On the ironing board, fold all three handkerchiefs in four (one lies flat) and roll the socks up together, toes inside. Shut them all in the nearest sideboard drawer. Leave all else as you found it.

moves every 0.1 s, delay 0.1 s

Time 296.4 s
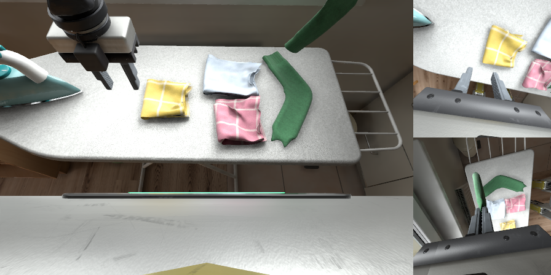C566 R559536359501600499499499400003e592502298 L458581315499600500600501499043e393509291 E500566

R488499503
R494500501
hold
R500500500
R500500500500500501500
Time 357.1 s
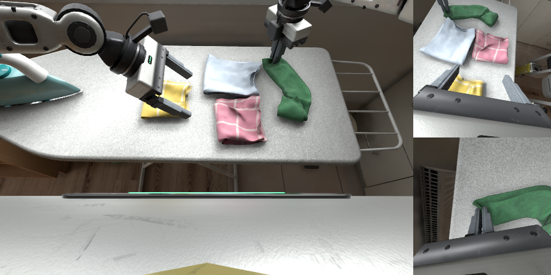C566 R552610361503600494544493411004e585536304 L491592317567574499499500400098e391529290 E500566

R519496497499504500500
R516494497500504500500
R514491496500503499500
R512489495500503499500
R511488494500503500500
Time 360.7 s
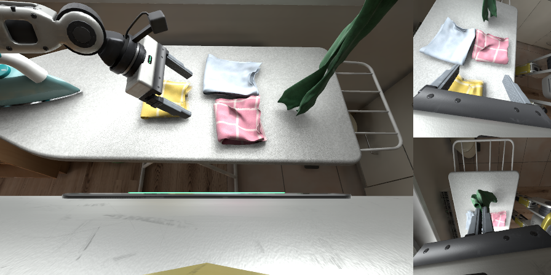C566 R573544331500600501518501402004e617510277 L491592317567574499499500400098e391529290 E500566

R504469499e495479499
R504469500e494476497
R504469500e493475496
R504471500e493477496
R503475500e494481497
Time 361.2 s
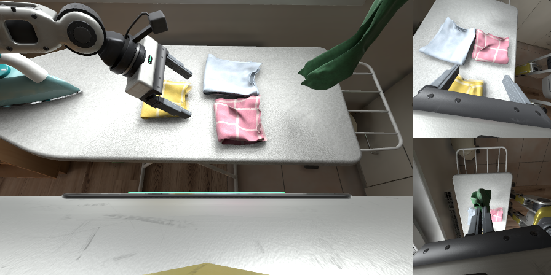C566 R576528330500600500516500401004e614499275 L491592317567574499499500400098e391529290 E500566

R502483500e495486498
R502490500e496490498
R501495500
hold
hold
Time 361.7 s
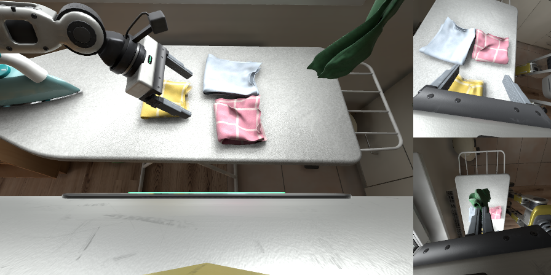C566 R577519330500600500516500401004e612493274 L491592317567574499499500400098e391529290 E500566

hold
hold
hold
hold
hold
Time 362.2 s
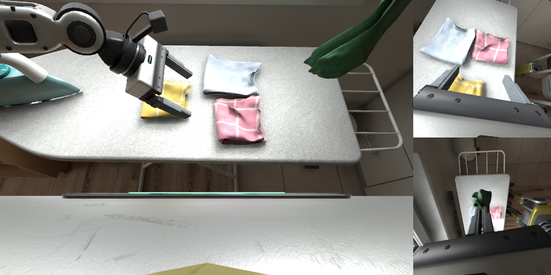C566 R577519330500600500516500401004e612493274 L491591317567574499499500400098e391529290 E500566

hold
hold
hold
hold
hold
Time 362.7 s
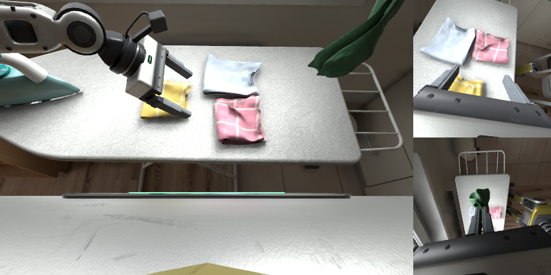C566 R577519330500600500516500401004e612493274 L491591317567574499499500400098e391529290 E500566

hold
hold
hold
hold
hold
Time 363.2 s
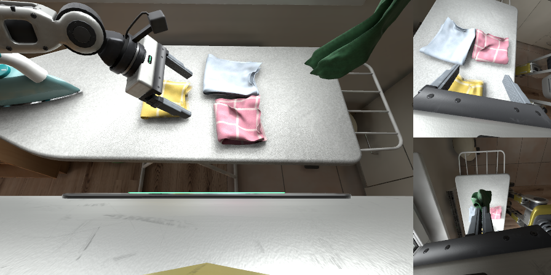C566 R577519330500600500516500401004e612493274 L491591317567574499499500400098e391529290 E500566

hold
hold
hold
hold
hold
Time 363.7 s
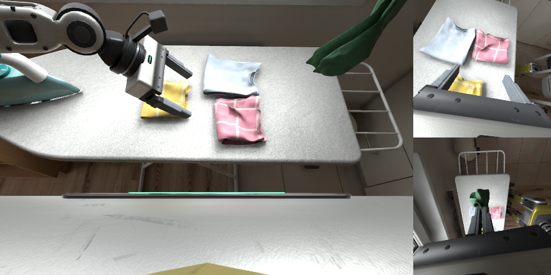C566 R577519330500600500516500401004e612493274 L491591317567574499499500400098e391529290 E500566

hold
hold
hold
hold
hold
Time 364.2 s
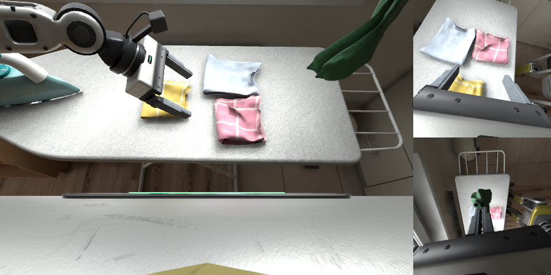C566 R577519330500600500516500401004e612493274 L491591317567574499499500400098e391529290 E500566

hold
hold
hold
hold
hold
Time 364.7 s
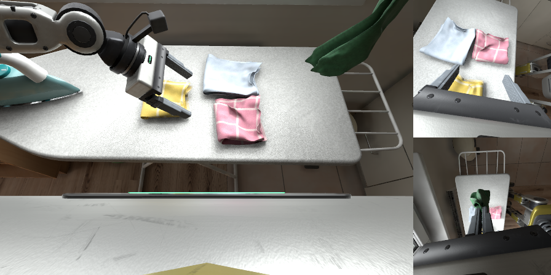C566 R577519330500600500516500401004e612493274 L491591317567574499499500400098e391529290 E500566

hold
hold
hold
hold
hold
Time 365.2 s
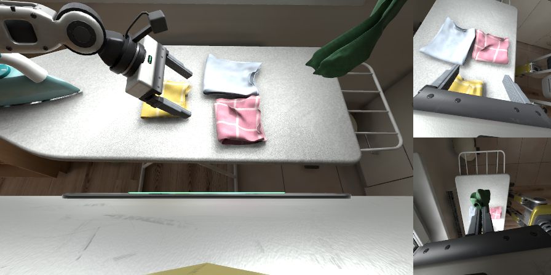C566 R577519330500600500516500401004e612493274 L491591317567574499499500400098e391529290 E500566

hold
hold
E499500
E486491
E458474
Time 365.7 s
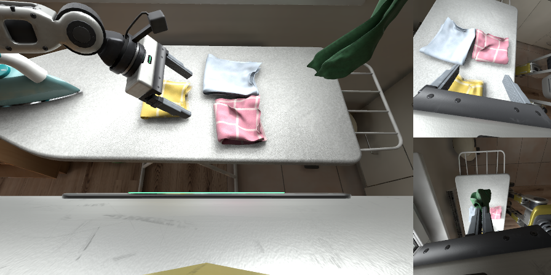C566 R577519331500600500517500401004e612493274 L490591317567574500500500400098e391529290 E500566

E424453
E397437
E387430
E396436
E424453
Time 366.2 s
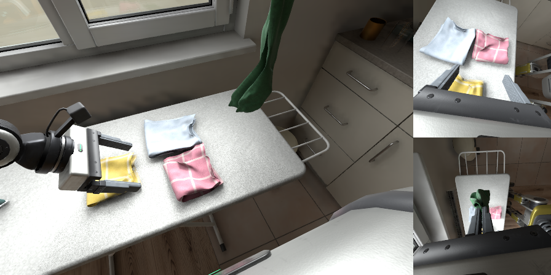C553 R535523349500600500552500415004e589497309 L460595304562574525537500407098e378533241 E478552

hold
hold
hold
hold
hold
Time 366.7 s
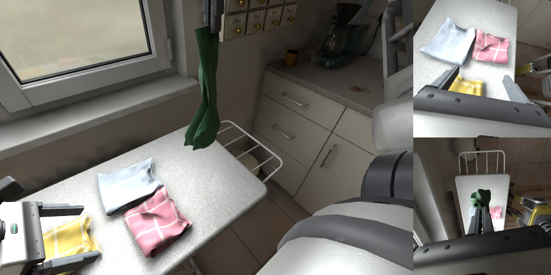C543 R503526352500600500573500431004e566500328 L443599289554574540560500420098e380536207 E463543

hold
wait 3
L499500501501501501500
L498501503503502503500
L497502505505504505500
L496502507506505507500
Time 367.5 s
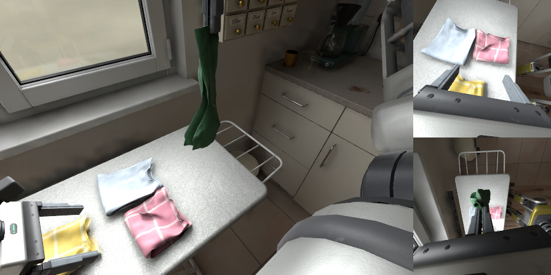C543 R503526352500600500573500432004e565500328 L442599289553574540559501420098e380536207 E463543

L494502509508507509500
L493502511510508512500
L493502513512510514500
L492501515513512516500
L491501517515514517500
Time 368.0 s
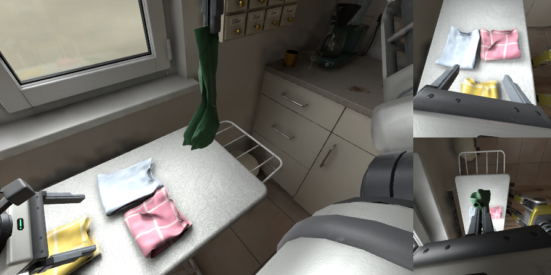C543 R503526352500600500573500432004e565500328 L439600295545576547544526414098e380535210 E463543

L491499519516515519500
L491497521518517521500
L492495523519518524500
L494493525520520526500
L496490526520521527500e503493514
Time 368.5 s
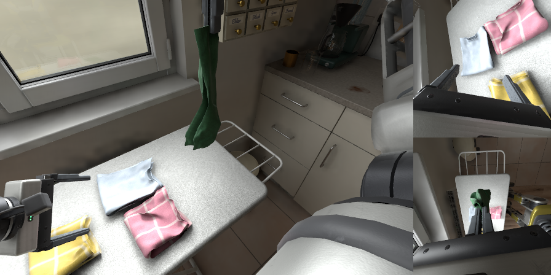C543 R503526352500600500573500432004e565500328 L435599306532574559502562421098e381535215 E463543

L497488526521523528500
L500486526522524530500
L503485525522525532500
L507483524523526534500
L511481523523527535500e506496515
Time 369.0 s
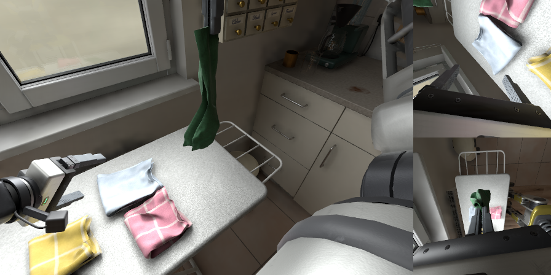C543 R503527352500600500573500431004e566500328 L434593320524562574437569463098e383533223 E463543

L514481522523527536500e505494516
L517481520524527537500e506496516
L521482517524528538500e506497514
L524484514524528539500e507496515
L525485511525528539500e507496514
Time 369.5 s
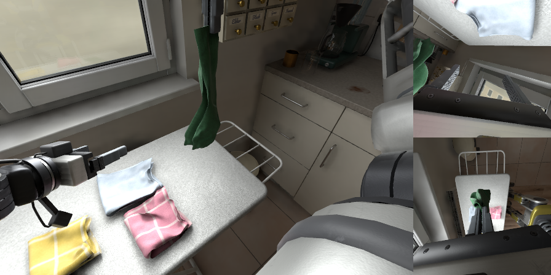C543 R503526352500600500573500432004e565500328 L442583331530544585405512527098e387530231 E463543

L527487508525528539500
L528491505524528540500
L529493503524527540500
L528496502525526539500
L526499500525526538500
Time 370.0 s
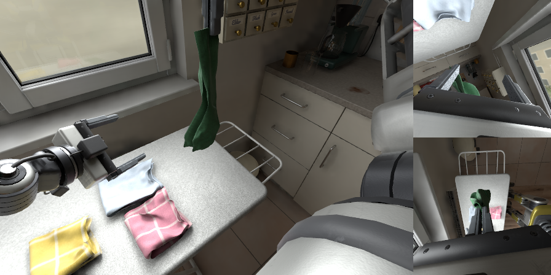C543 R503527352500600500573500431004e566500328 L456578335545534583443439555098e391528239 E463543

L524502498524526537500
L523504497523525536500e511493514
L521506496523523535500e511489513
L518507497523522534500
L515508497522522533500
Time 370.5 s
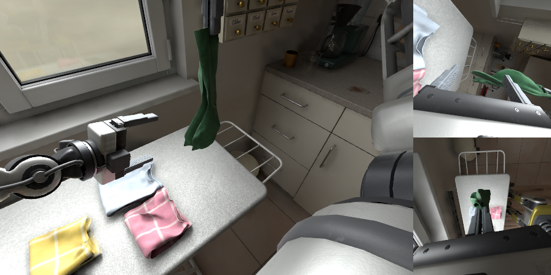C543 R503527352500600500573500432004e566500328 L470578334560535572530407520098e396525245 E463543

L514508497521521531500
L512508498520520529500
L509509499519518527500
L507509499517517525500
L506508499516516523500e507495506
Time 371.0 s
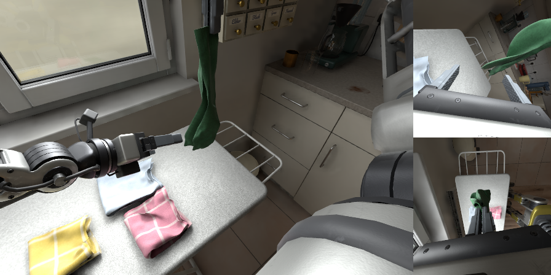C543 R503527352500600500573500432004e565500328 L477583333564544563573440467098e401523250 E463543

L505507500515514520500e505499506
L503506501513513518500e506499504
L503505501511511516500
L502504501510509513500
L501504501508508511500
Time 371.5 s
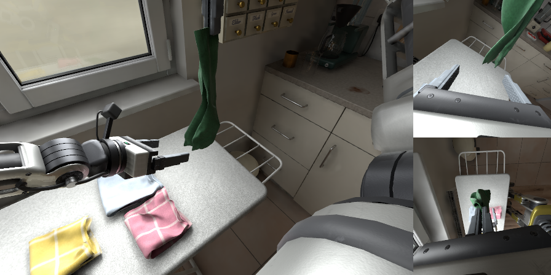C543 R503527352500600500573500432004e566500328 L480587332562551560575482437098e404522253 E463543

L500503501506506509500
L501501501504504506500
L501501500503502503500
hold
hold
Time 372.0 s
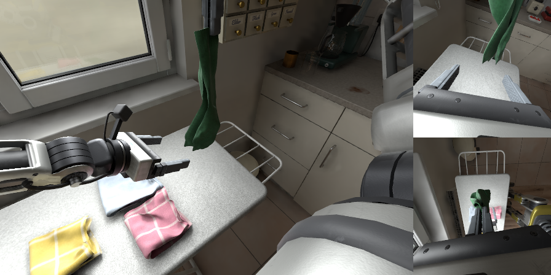C543 R503527352500600500573500432004e566500328 L480588333561553559570500428098e405523254 E463543

hold
hold
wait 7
R499500499
R497500498 L500500500500500500496
R494500497e496494497
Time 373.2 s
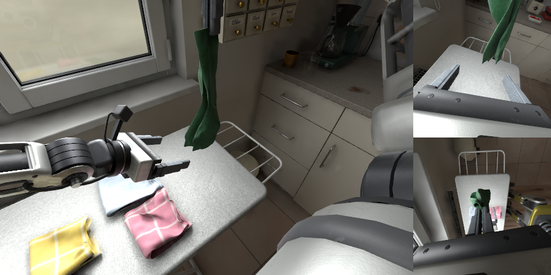C543 R503527352500600500573500431004e566500328 L480588333561553559570500428098e404524254 E463543

R491499496e494492497 L499500500500500500496
R489498494e492493499 L500500500
R488499493 L500500500500500500496
R488500493
R487499493 L500500500500500500495
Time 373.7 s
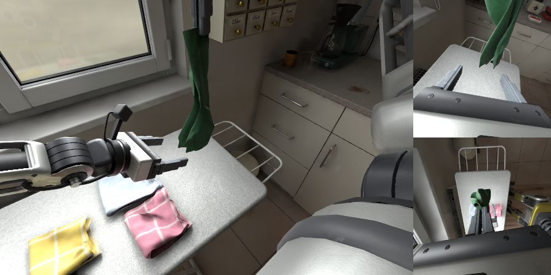C543 R498526349500600500573500431004e563497328 L480588333561553559570500428086e405523254 E463543

R487499493
R487499493 L500499500500500500496
R488499494
R487499494 L500500500500500500496
R487499493
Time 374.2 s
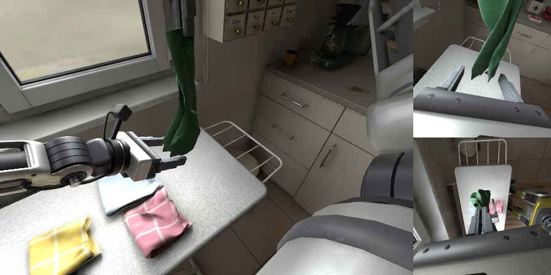C543 R491526345500600500573500432004e557495328 L480588333561553559570500428077e405523254 E463543

R487499493 L500500500500500500496
R489499494
R491500494
R493500496
R496499498
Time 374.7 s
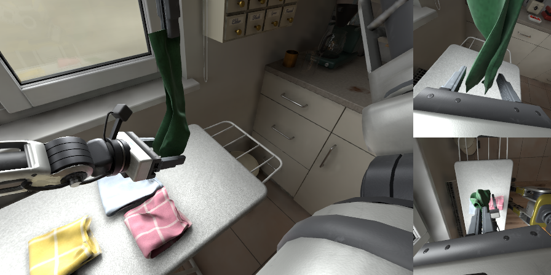C543 R485526342500600500573500432004e552493328 L480588333561553559570500428069e405523254 E463543

R498499499
hold
hold
hold
hold
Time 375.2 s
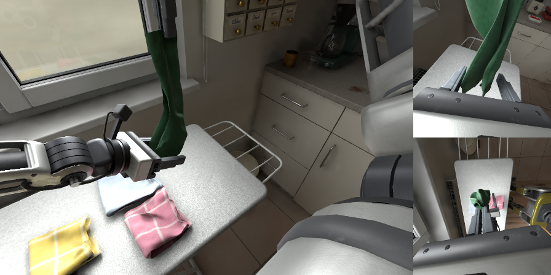C543 R484525341500600500573500432004e551493328 L480588333561553559570500428069e405523254 E463543

hold
hold
hold
hold
hold
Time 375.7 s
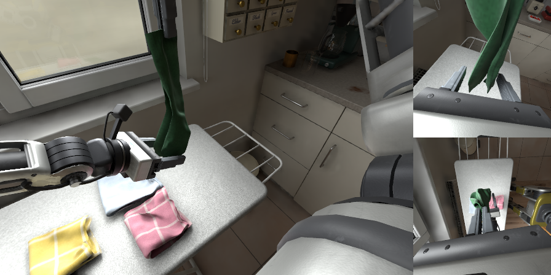C543 R484525341500600500573500432004e551493328 L480588333561553559570500428069e405523254 E463543

hold
hold
hold
hold
hold
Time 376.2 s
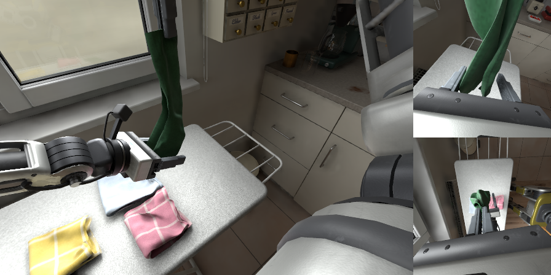C543 R484525341500600500573500432004e551493328 L480588333561553559570500428069e405523254 E463543

hold
hold
hold
hold
hold
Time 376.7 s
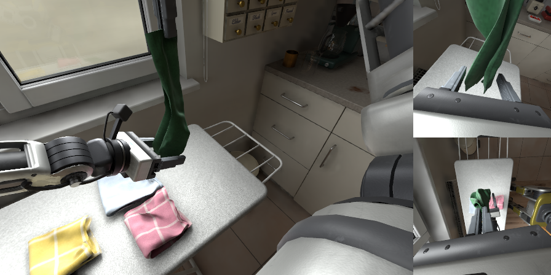C543 R484525341500600500573500432004e551493328 L480588333561553559570500428069e405523254 E463543

hold
hold
hold
hold
hold
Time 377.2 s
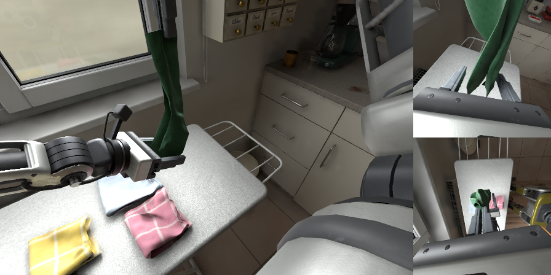C543 R484525341500600500573500432004e551493328 L480588333561553559570500428069e405523254 E463543

hold
hold
hold
hold
hold
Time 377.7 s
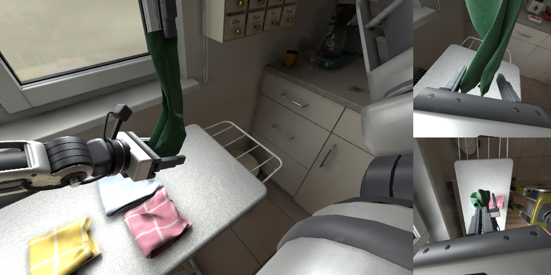C543 R484525341500600500573500432004e551493328 L480588333561553559570500428069e405523254 E463543

hold
hold
hold
hold
hold
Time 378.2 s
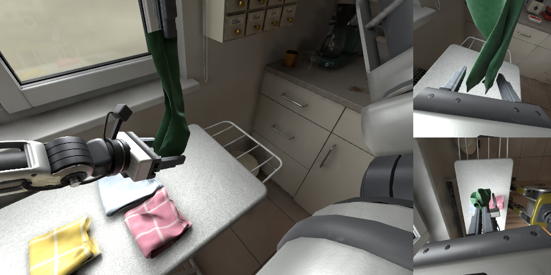C543 R484525341500600500573500432004e551493328 L480588333561553559570500428069e405523254 E463543

hold
hold
hold
hold
hold
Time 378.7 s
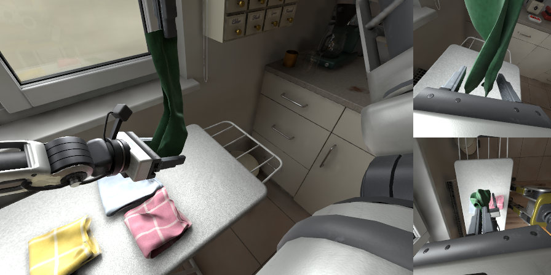C543 R484525341500600500573500432004e551493328 L480588333561553559570500428069e405523254 E463543

hold
hold
hold
hold
hold
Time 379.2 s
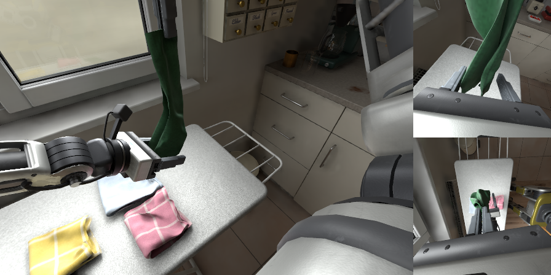C543 R484525341500600500573500432004e551493328 L480588333561553559570500428069e405523254 E463543

hold
hold
hold
hold
hold
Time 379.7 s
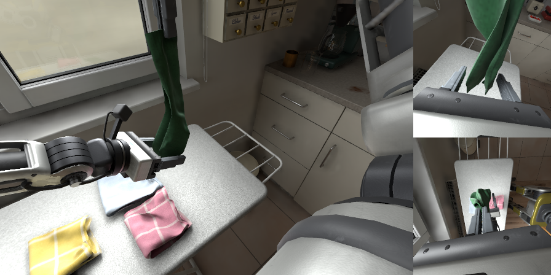C543 R484525341500600500573500432004e551493328 L480588333561553559570500428069e405523254 E463543

hold
hold
hold
hold
hold
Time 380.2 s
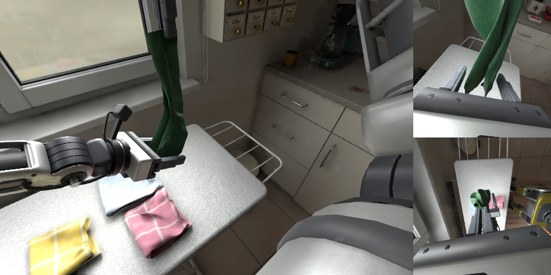C543 R484525341500600500573500432004e551493328 L480588333561553559570500428069e405523254 E463543

hold
hold
hold
hold
hold
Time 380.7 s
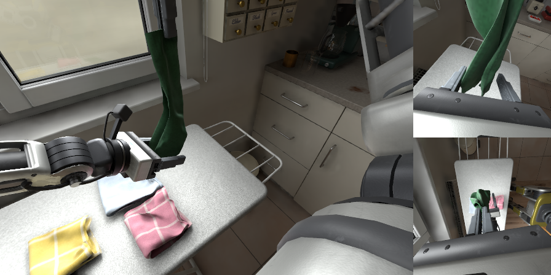C543 R484525341500600500573500432004e551493328 L480588333561553559570500428069e405523254 E463543

L500500500500500500497
L499500500500500500491
L498500499
L497500499500500500491
L497500498
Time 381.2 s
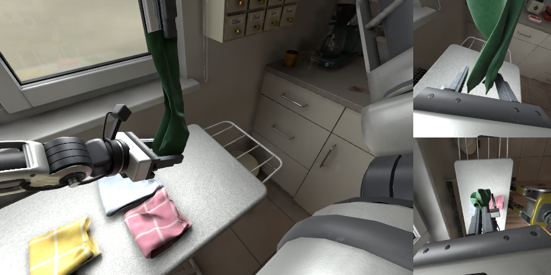C543 R484525341500600500573500432004e551493328 L479588333561553559570500428051e405522254 E463543

L497500498500500500492
L497501498
L497500499
hold
hold
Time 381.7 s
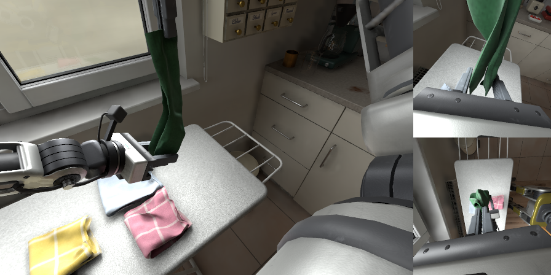C543 R484525341500600500573500432004e551493328 L478588332561553559570500428043e404521253 E463543

hold
L500500500500500500491
hold
hold
hold
L500500500500500500492
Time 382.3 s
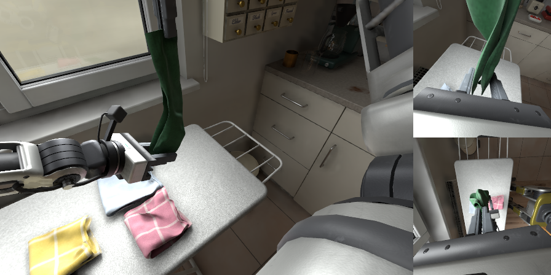C543 R484525341500600500573500432004e551493328 L478588332561553559570500428034e404521253 E463543

hold
hold
hold
L500500500500500500491
hold
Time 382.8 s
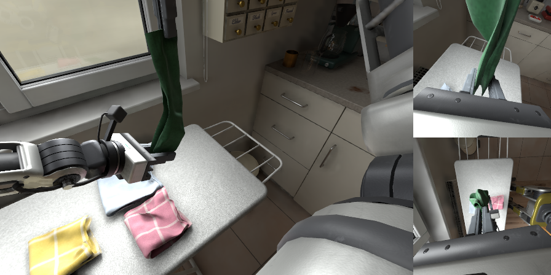C543 R484525341500600500573500432004e551493328 L478588332561553559570500428026e404521253 E463543

hold
hold
L500500500500500500492
hold
hold
hold
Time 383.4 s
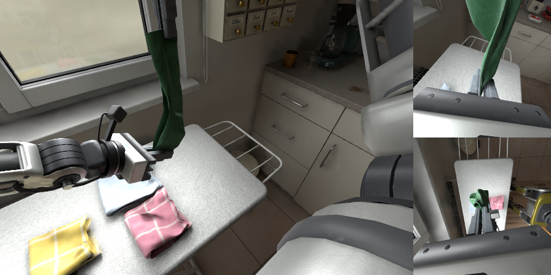C543 R484525341500600500573500432004e551493328 L478588332561553559570500428008e404521253 E463543

L500500500500500500492
hold
hold
hold
hold
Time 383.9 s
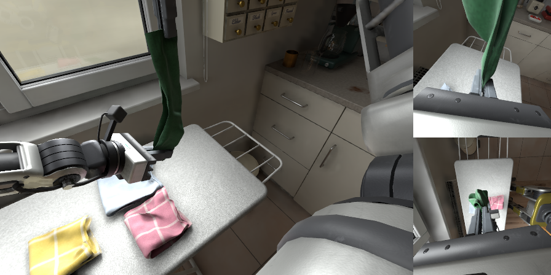C543 R484525341500600500573500432004e551493328 L478588332561553559570500428004e404521253 E463543

hold
hold
hold
hold
hold
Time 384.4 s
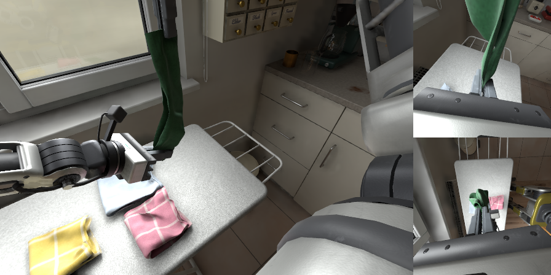C543 R484525341500600500573500432004e551493328 L478588332561553559570500428004e404521253 E463543

hold
hold
hold
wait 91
L500500500499500500500
L500500500498499498500
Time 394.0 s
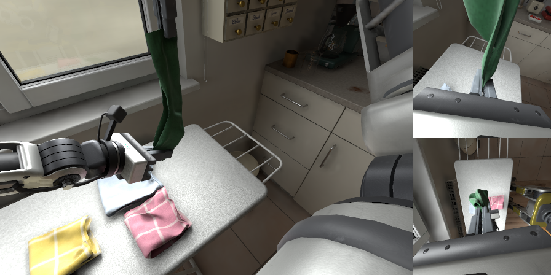C543 R484525341500600500573500432004e551493328 L478588332561553559570500428004e404521253 E463543

L500500500496496496500
R500501500 L500500500493494493500
R499501500 L500500499490491490500e499501500
R500501500 L500500500487488487500
R499502499e500500499 L500501499483486484500e499501499
